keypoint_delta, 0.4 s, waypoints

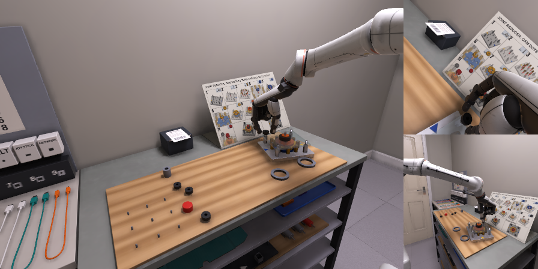R 239 367 804, 4 100 -3, -65 4 76, 10, tips 7 44 177, 36 88 178, 9 63 98, -14 59 88, -31 58 79. Base. Camera 1257, -3 42 91, 100 8 0

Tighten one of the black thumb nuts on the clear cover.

R500500500494501508507500492t504516498i499485497m500500500r500500499l501500499
